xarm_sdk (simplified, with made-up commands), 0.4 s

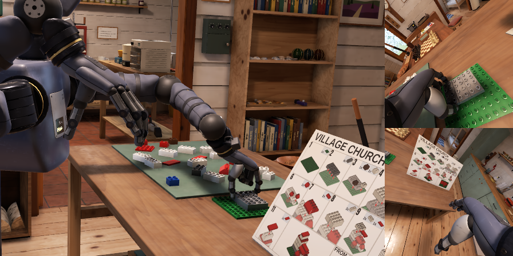R 330 -500 1109, 0 0 -100, 100 0 0, 96, tips 15 -12 123, 21 106 124, 4 106 125, -13 107 122, -28 104 102. L 623 97 828, 1 -2 -100, -90 -43 0, 36, tips 15 -13 124, 16 -85 125, 6 -45 63, -10 -43 56, -22 -41 51. Base. Camera 485 -1348 1295, -1 98 -19, 100 2 5
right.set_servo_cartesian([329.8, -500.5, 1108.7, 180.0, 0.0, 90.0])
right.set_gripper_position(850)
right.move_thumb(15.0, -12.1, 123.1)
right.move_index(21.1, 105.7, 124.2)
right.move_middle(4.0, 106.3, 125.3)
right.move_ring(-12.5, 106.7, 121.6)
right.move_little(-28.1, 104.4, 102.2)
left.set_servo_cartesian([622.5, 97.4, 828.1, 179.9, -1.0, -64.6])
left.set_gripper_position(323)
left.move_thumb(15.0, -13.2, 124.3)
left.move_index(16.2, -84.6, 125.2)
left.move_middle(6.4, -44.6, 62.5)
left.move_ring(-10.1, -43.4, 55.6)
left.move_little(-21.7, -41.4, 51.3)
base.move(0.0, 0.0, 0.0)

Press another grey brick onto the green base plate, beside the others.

right.set_servo_cartesian([330.3, -500.6, 1108.5, 180.0, 0.0, 90.0])
left.set_servo_cartesian([622.8, 97.4, 808.3, 178.2, -1.1, -64.3])
left.set_gripper_position(191)
left.move_thumb(21.2, -56.4, 110.3)
left.move_index(20.5, -36.2, 109.8)
left.move_middle(6.3, -44.6, 62.4)
left.move_ring(-10.4, -42.8, 55.6)
left.move_little(-21.2, -41.2, 51.8)
base.move(-0.1, 0.0, 0.0)
